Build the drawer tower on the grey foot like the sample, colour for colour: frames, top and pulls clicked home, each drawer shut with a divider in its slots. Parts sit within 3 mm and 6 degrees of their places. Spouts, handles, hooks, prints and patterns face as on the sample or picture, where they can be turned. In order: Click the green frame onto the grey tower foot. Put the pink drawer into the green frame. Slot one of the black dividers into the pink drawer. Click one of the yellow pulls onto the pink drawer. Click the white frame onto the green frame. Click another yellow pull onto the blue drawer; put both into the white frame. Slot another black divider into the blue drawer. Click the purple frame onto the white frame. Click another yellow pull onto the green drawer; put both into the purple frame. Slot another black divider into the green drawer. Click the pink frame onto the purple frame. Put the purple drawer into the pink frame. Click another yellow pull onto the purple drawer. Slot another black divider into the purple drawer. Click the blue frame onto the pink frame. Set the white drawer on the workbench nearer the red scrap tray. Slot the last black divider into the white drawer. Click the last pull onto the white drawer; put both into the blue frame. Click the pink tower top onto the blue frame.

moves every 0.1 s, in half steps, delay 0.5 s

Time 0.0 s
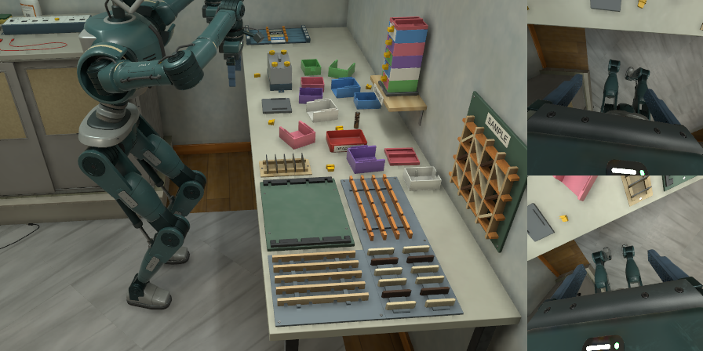C535 R476669622500600500489500401110e447631556 L459661686499600500490500401110e448624758

hold
B504502496
B513506487
B526511474
B539515461
B549519451
B556522444
B560523440
B559522441
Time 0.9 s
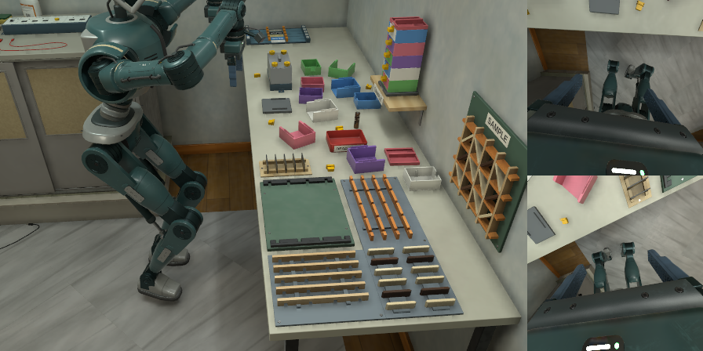C535 R480669620500600500486500401110e448631555 L464661685500600500486500401110e457624757

B555520445
B547518452
B538515461
B525510474
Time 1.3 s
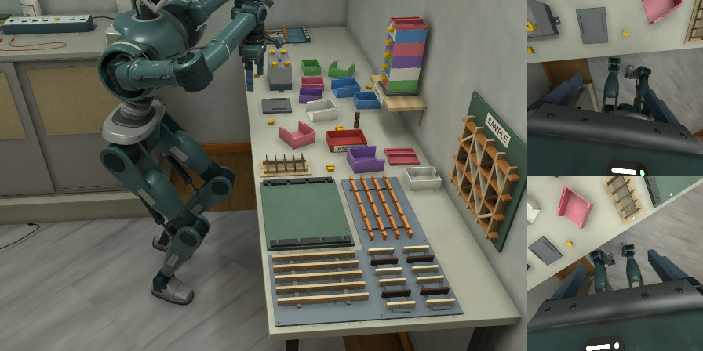C535 R495669612500600500473500404110e454631552 L488661678500600500473500404110e485624751

B512505488
hold
hold
hold
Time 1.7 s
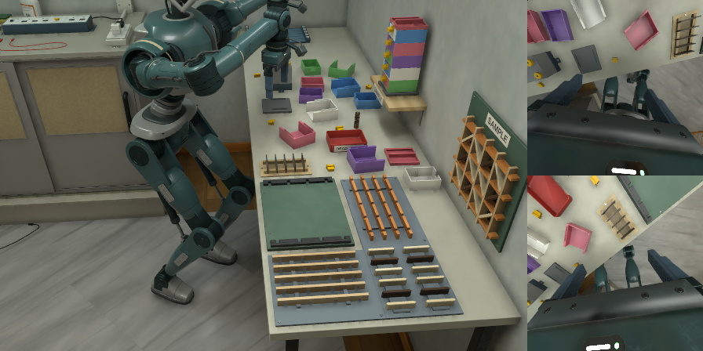C535 R511669598499600500457500410110e462631546 L516662664499600501458500409110e529624735

hold
hold
hold
R490502485500506500500e482488491 L509508514500506500500
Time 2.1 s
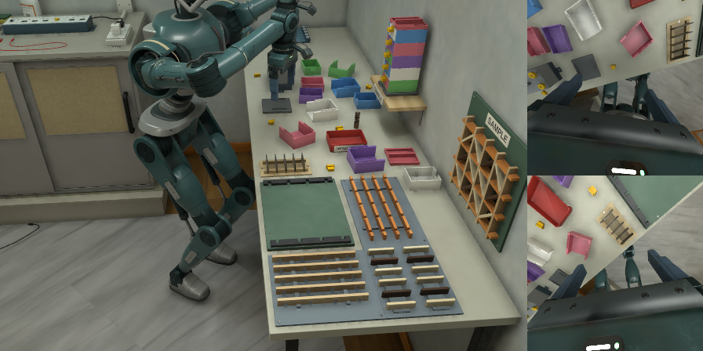C535 R513669596499600500455500411110e463631545 L519661662499600501456500410110e535624733

R477504467500512500500e460484477 L519516533500512500500
R457506436500524500500e434492458 L534530561500524500500
R439508414500534500500 L547542583500532500500
R428512396500540500500 L557550598500538500500
R424512392500540500500 L560552604501540498500
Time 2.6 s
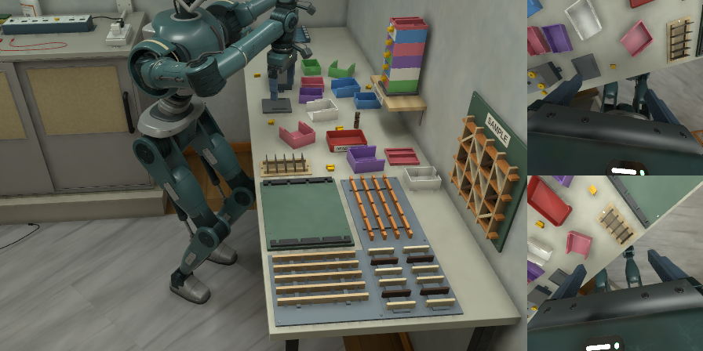C535 R513669596499600500455500411110e461631544 L519661663500600500455500410110e534625734

R424512392500540500500 L562552605501542498500
R422512391500542500500e380526471 L561552607501542498500
R422512391499542502500 L562552605501542498500
R423512389499542502500 L562552605501542498500
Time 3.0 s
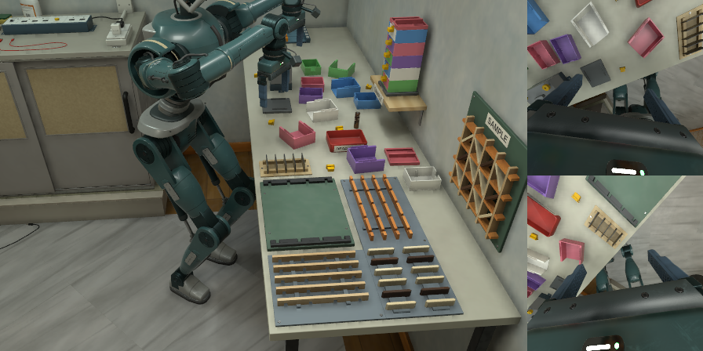C535 R505670585500600500442500419110e450630537 L525667674499600500443500418110e531633745

R424514390499540502500 L562554605501542498500
R424514390500542500500 L564554606501542498500
R424512392500542500500 L564554606501542498500
R424510392499540502500 L562552605501542498500
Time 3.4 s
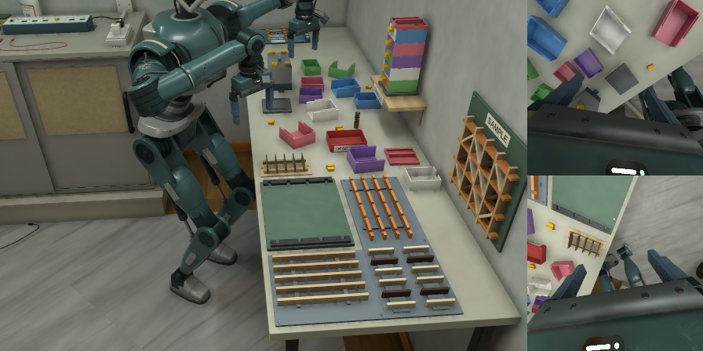C535 R488673563500600500421500439110e425637528 L538678695499600500421500438110e518646764

R427512394499540502500 L562554605501542498500
R431512403499536502500 L564554606501540498500
R449508426497528501500 L564554606501540498500
R467504451497518501500 L564554606501542498500
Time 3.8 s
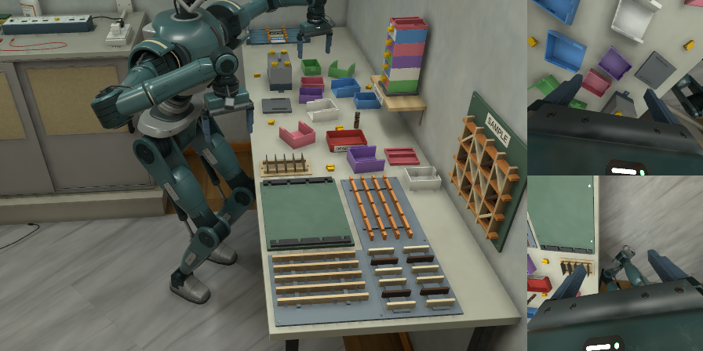C535 R470676537500600501405500469110e398646528 L552691720500600500405499468110e502652775

R485502476 L567554605501542498500
R495500493500502500500 L565552604501542498500
L562552601501540498500
R502500501 L559548594501538498500
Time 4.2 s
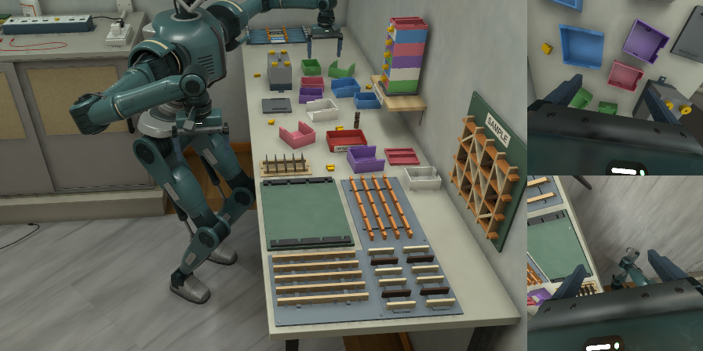C535 R455678517499600501400500496110e386651532 L564702742499600500400499497110e499653777

L545536569501528498500
L530524545502518496500
Re499500502 L517514520502508496500e517496489
L508510506
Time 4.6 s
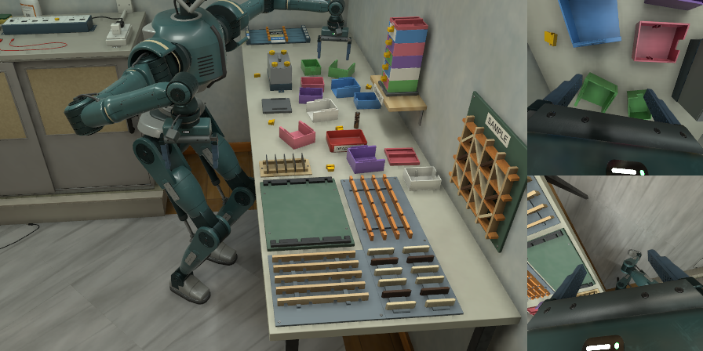C535 R451679512500600500400500502110e385651532 L577713764499600499404499527110e505653774

hold
hold
hold
L504504497502500501500
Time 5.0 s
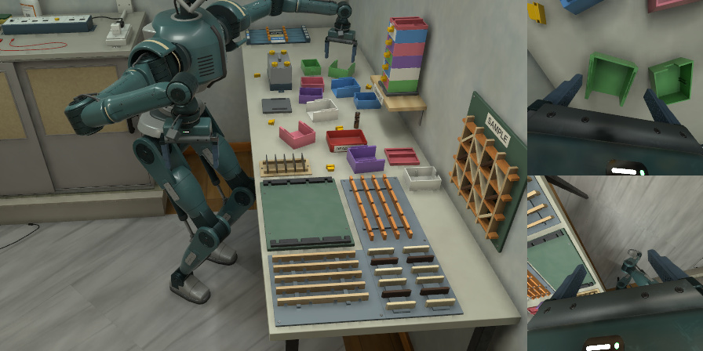C535 R452679513500600500400500502110e385651532 L584719777499600499410500543110e511654770

L505508496501502503500
L505514494
L504520493502502501500
L503528495
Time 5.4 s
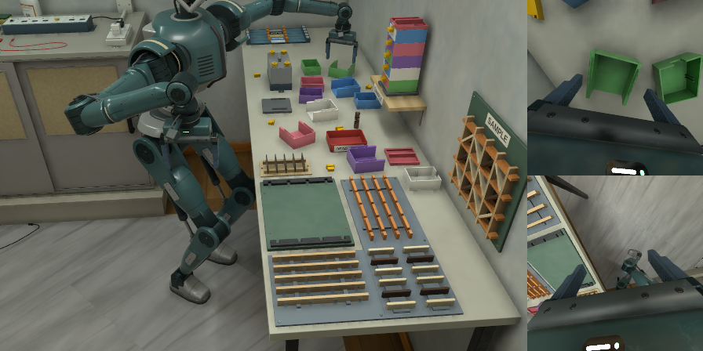C535 R452679513500600500400500502110e385651532 L585721778500600500410500544110e512653769

L502532496
L502534501
L500532500
L500526500
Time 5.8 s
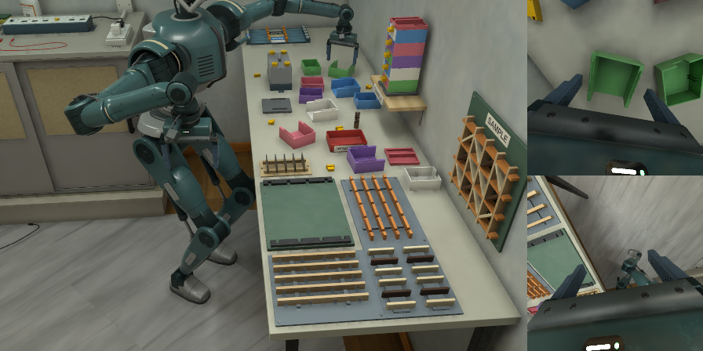C535 R452679513500600500400500502110e385651532 L586723777499600501411499545110e514654768

L500520500
L500512500
L500508500
hold
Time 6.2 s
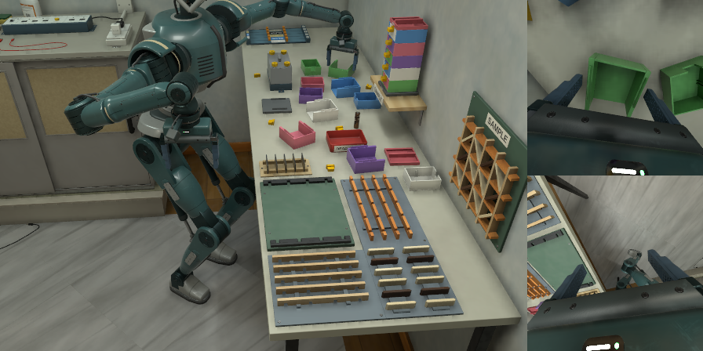C535 R452679513500600500400500502110e385651532 L586730776499600501411499545110e515655767

hold
hold
L500498500500500500476
hold
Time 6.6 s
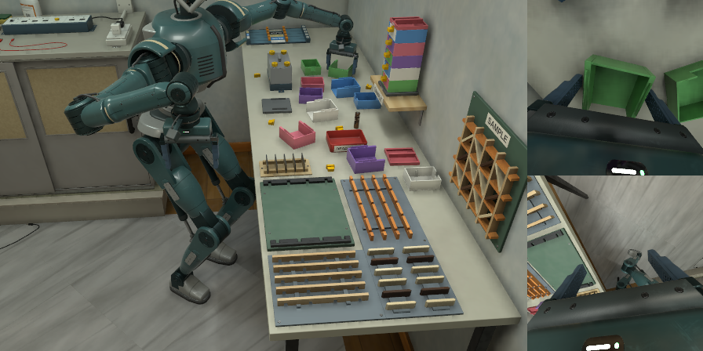C535 R452679513500600500400500502110e385651532 L586733776499600501411499545110e516656766

L500500500
hold
hold
hold
L500500500500500500493
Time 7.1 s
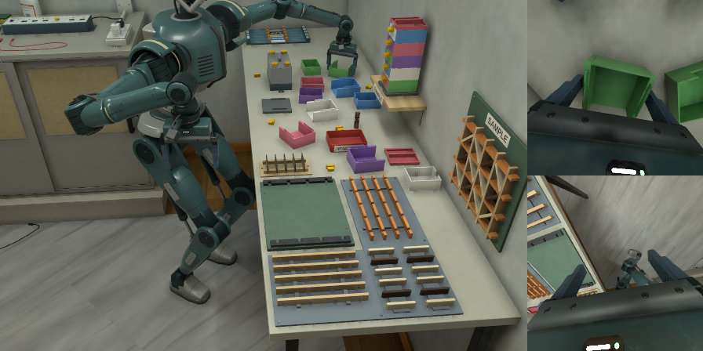C535 R452679513500600500400500502110e385651532 L586733776499600501411499545097e516656766

L500500500500500500504
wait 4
L499484497500498500500
L493466492500492500500
L478448473500470500500
L462440453498446499500
L451448438498432499500
L447462434497426501500
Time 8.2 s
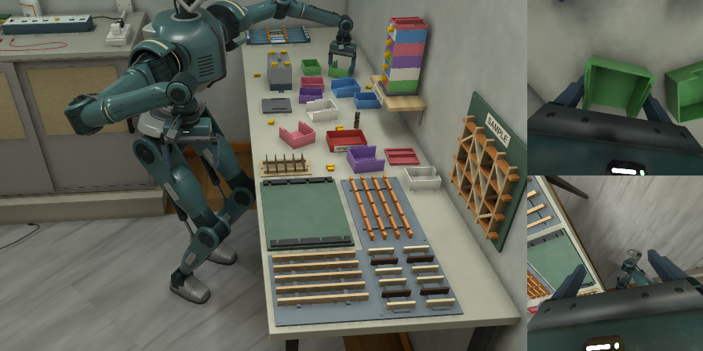C535 R452679513500600500400500502110e385651532 L586733776499600501411498545091e516655766

L446474431499424502500
L446480431499424502500
L445484433497424501500
L445484433497424501500
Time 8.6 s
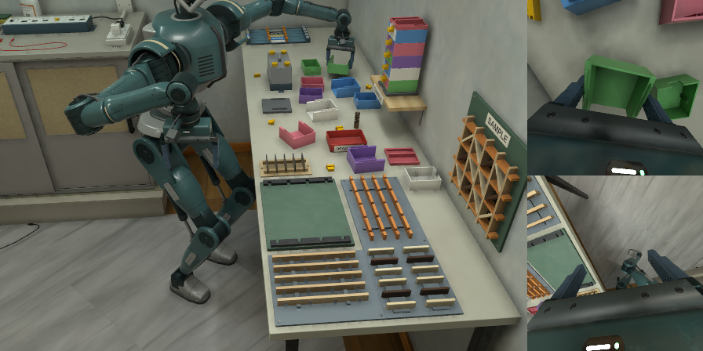C535 R452679513500600500400500502110e385651532 L581722769500600501402499520091e506654773

L447486434499426502500e476504508
L451486438499432502500e481506506
L463490454497448501500e487506502
L476492469497466501500
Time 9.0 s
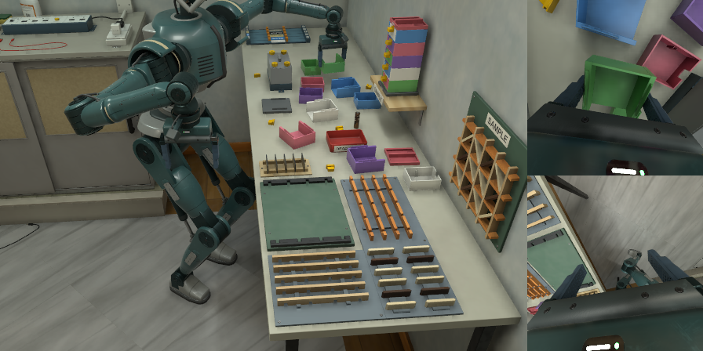C535 R452679513499600500400499502110e385651532 L571717757499600501404500473091e500653776

L488498485499482502500
hold
L500500500
hold
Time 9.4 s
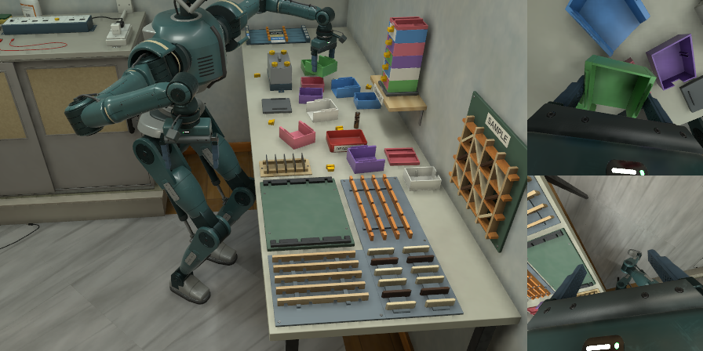C535 R452679513499600500400499502110e385651532 L560714744500600501430500429091e495654778

hold
hold
B500499501
B500496502
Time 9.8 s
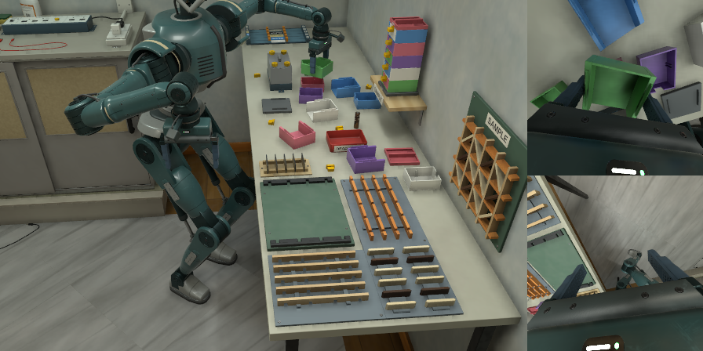C535 R452679513500600500400500502110e385651532 L557713739499600500442499418091e494654779

B501492503
B502487504
B502483506
B503479507
B504476509
B505472510
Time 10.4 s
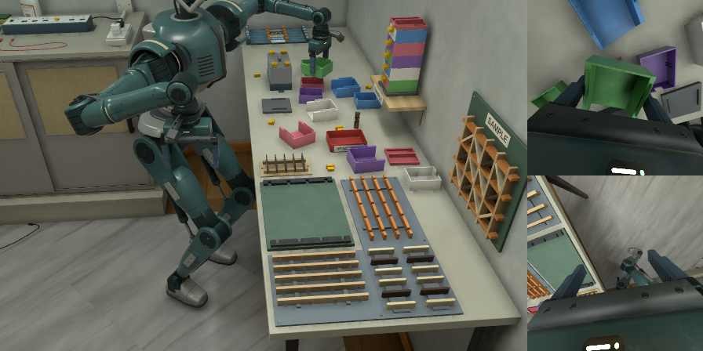C535 R452679512499600500400499501110e385651530 L556713739499600500442499418091e493654777

B505469511
B505467512
B505465513
B506463514
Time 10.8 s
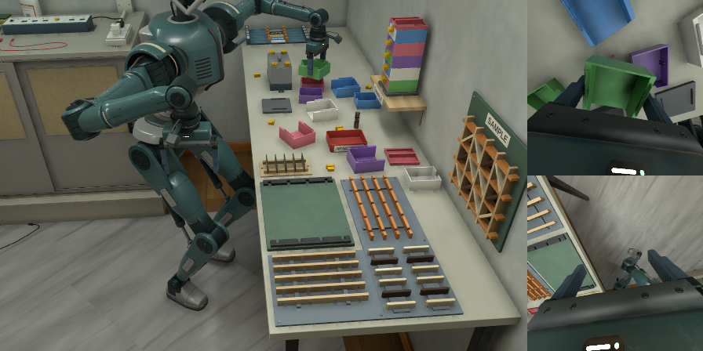C535 R452679506500600500400500500110e385651524 L553713735499600500444499417091e489654773

B506461514
B506461515
B506461515
B507461515
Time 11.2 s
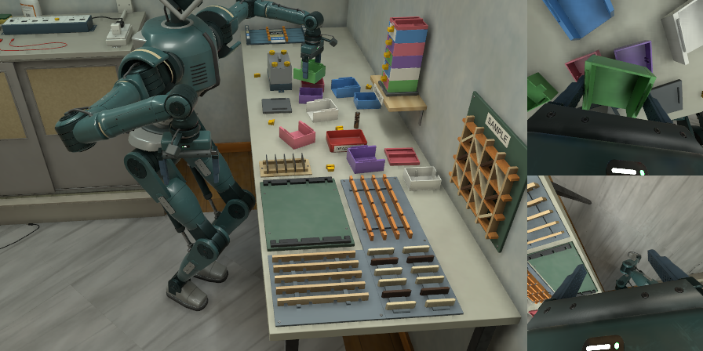C535 R453679495500600500400500497110e386651511 L547713727499600500446499416091e482654763

B506461514
B506462513
B506464513
B506466513
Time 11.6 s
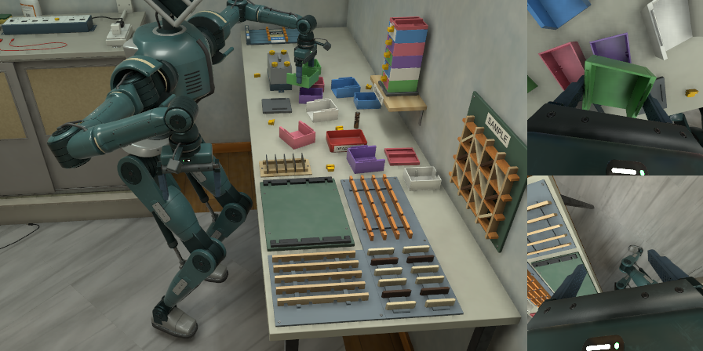C535 R455679479499600500400500492110e388651489 L538713715499600500450500413091e471654746

B505468512
B504471510
B504475509
B503478508
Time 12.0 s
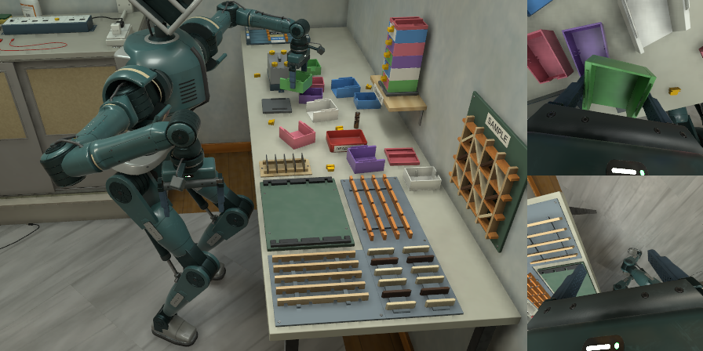C535 R458679466499600500401499488110e389651476 L532713705499600500453499412091e464654735

B503482507
B502486505
B501490504
B501495502
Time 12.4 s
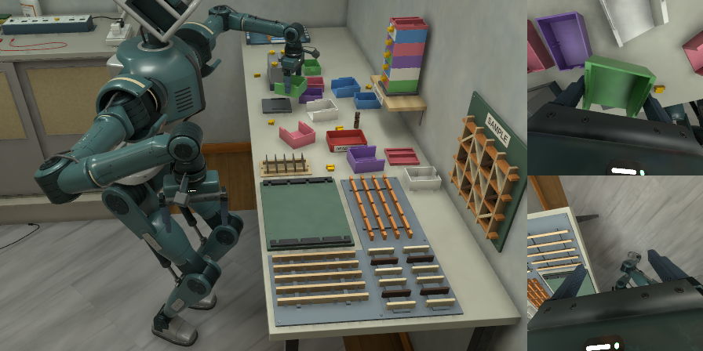C535 R461679453499600500401500485110e392651459 L526713694499600500457500410091e457654721

hold
hold
hold
hold
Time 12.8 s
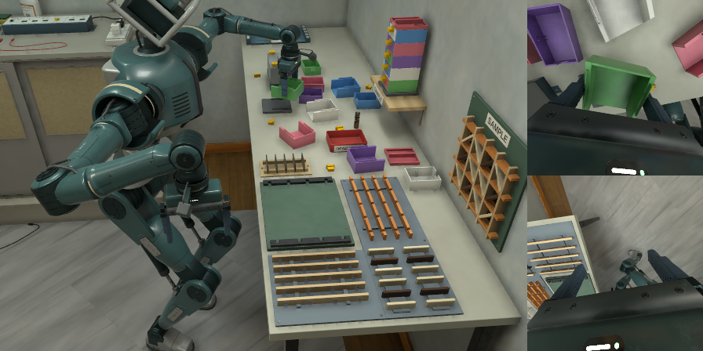C535 R462679446499600500401500483110e393651453 L523713689499600500458500409091e454654715

hold
hold
L495504506500494500500
L490510515500484500500
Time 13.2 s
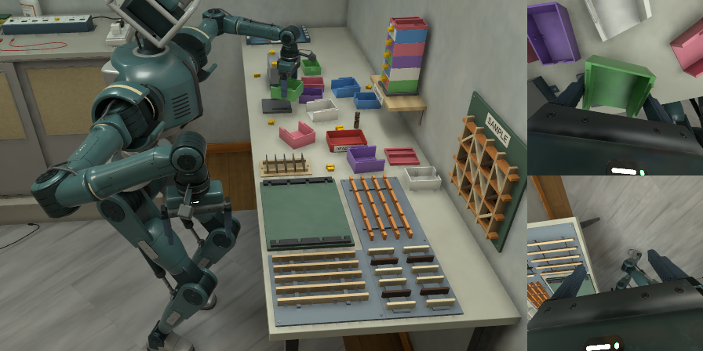C535 R463679446499600500402499483110e394651452 L523713689499600500459499409091e454654715

L482522526500470500500
L474530536500458500500
L469534542500454500500
L471532541500456500500
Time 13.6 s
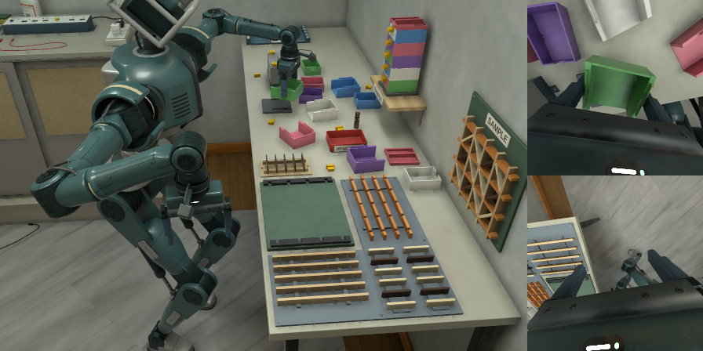C535 R463679446499600500402500483110e394651452 L523713689499600500459499409091e454654715

L479524532500464500500
L485518519500476500500
L493514510
L498512504500496500500
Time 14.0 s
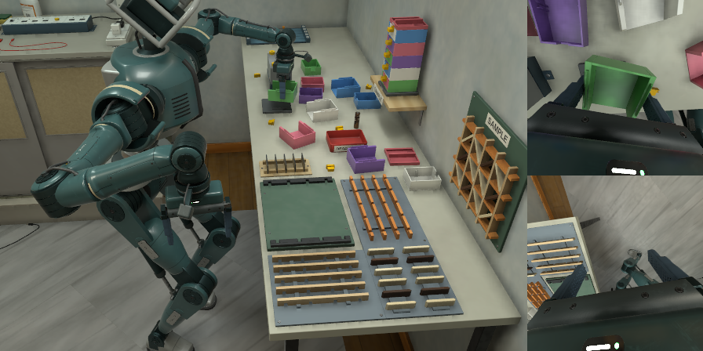C535 R463679446499600500402500483110e394651452 L518719696499600500486500401091e447654716

hold
hold
L500500500
hold
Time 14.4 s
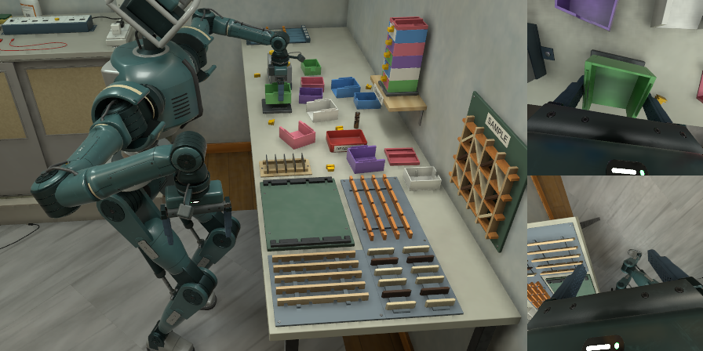C535 R463679446499600500402500483110e394651452 L514724701499600500504500400091e443654716

hold
L496506498500502500490
L492512498501502503500
L492514498
L498512499
L501512498
L500512500e498506499
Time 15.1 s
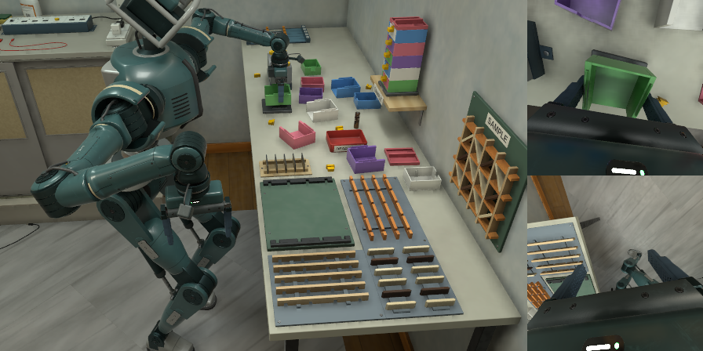C535 R463679446499600500402500483110e394651452 L514724701499600500505500400091e443654716

L500514500
L500516500
L500520500
L500526500
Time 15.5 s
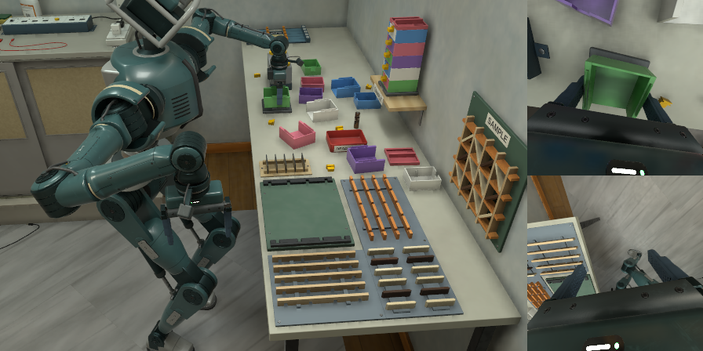C535 R463679446499600500402500483110e394651452 L513727701498600500504500400091e444654716

hold
L499528502
hold
hold
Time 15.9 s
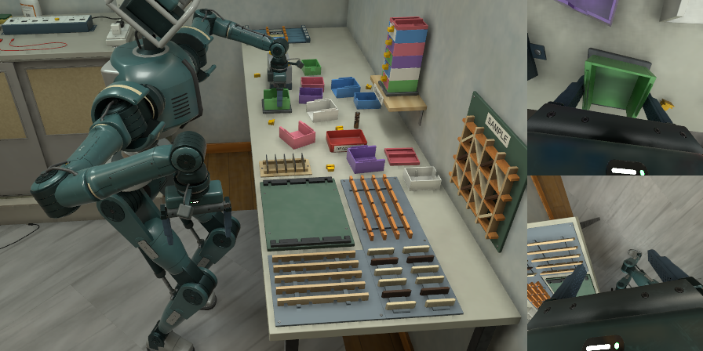C535 R462679446500600500402500483110e394651452 L513729701498600500504500400091e444654716

L499532502
L499538502
hold
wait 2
L500522500
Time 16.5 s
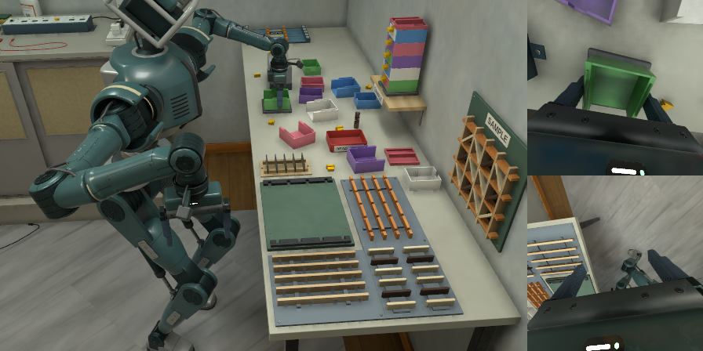C535 R462679445500600500402500483110e394651452 L513729700498600500504500400091e445654716

L500508500
L500502500
L500498500
hold
L500496500
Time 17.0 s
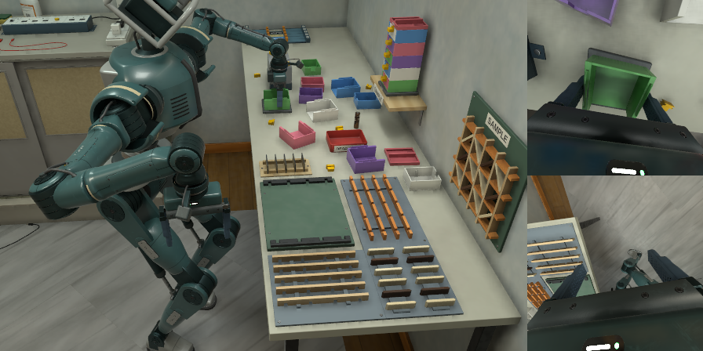C535 R462679445500600500402500483110e394651452 L513729701498600500504500400091e445654716

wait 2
L500500500
L500504500500500500512
L498506499
hold
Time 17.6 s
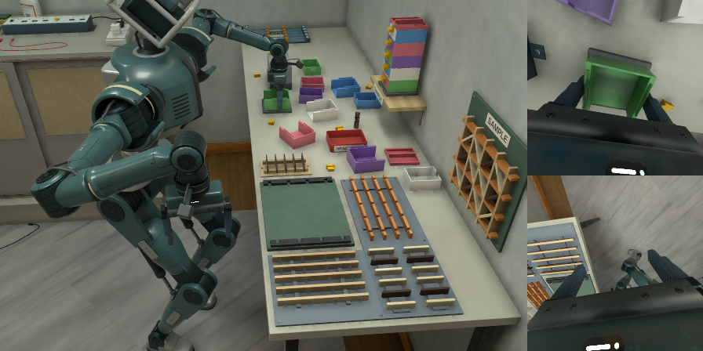C535 R463679446499600500402500483110e394651452 L513729701498600500504500400091e444654716

hold
L500500500
hold
hold
L500484500
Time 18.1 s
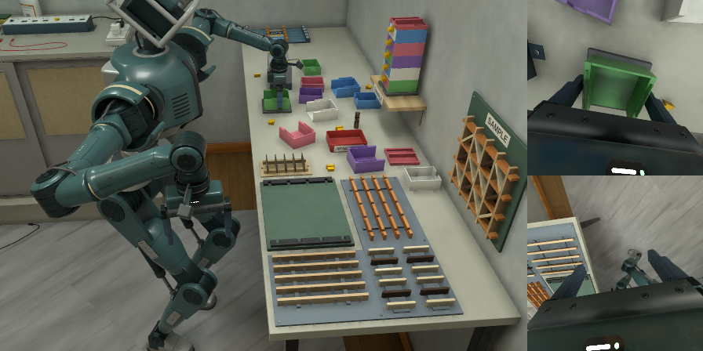C535 R463679446499600500402500483110e394651452 L513730700498600500504500400103e444654716

L500466500
L500444500
L503434504501506503500e491506500
L515444519502532513500e525506500
L527464539504558522500
L536478548507574529500
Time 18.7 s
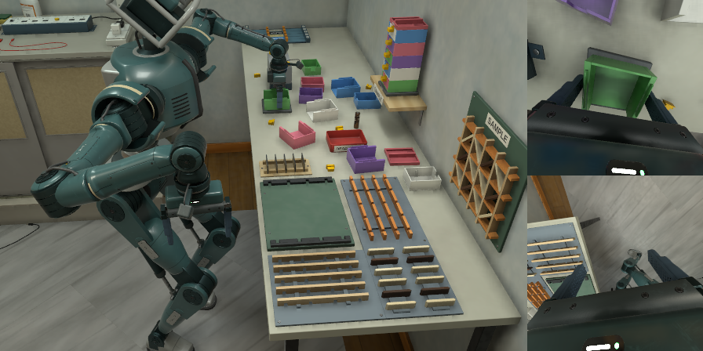C535 R463679446499600500402499483110e394651452 L513728700498600500504500400103e443654716

L537484551511578531460
L537488554516578529460
L539492555518578525460
L541494555523578521460
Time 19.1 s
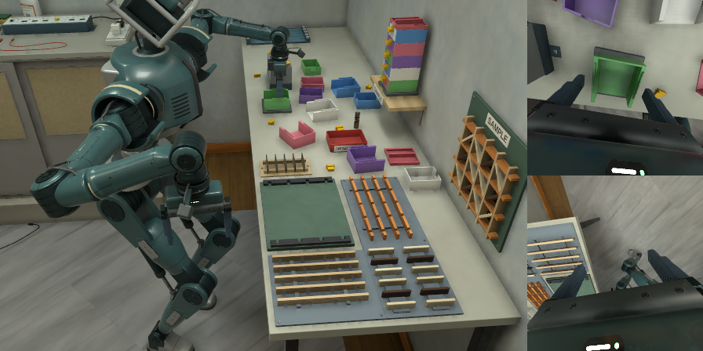C535 R462679446500600500402500483110e394651452 L515716703493600501489501401103e448654716

L543496556526578518460
L544498555528574515460
L542502549526568511460
L542514545526564507466
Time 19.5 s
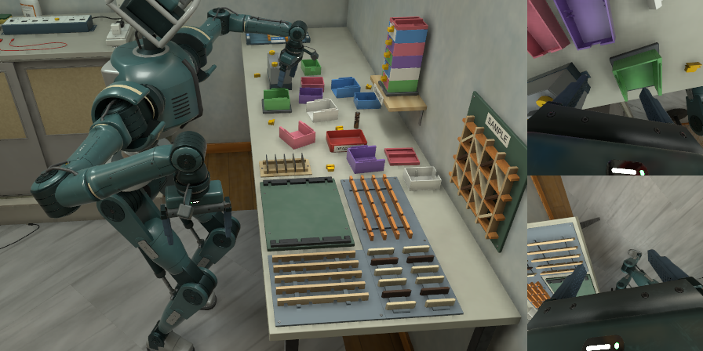C535 R463679446499600500402500483110e394651452 L523713714477596518439500421084e463653713

L539526541525560504500
L528534528517542502500
L515534515509522500500
L506524505
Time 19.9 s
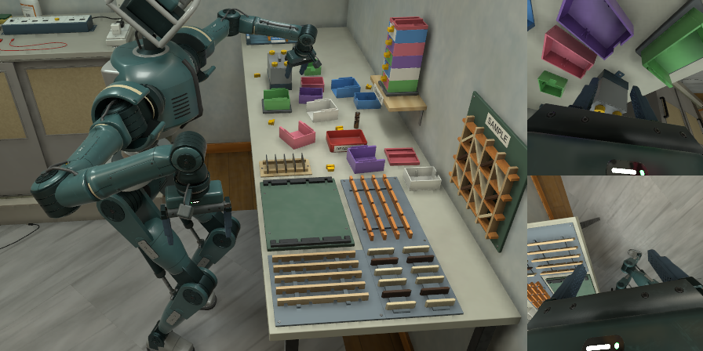C535 R463679446499600500402500483110e394651452 L532712725482587545407500464048e468654711

L502514501501502498500
hold
hold
hold
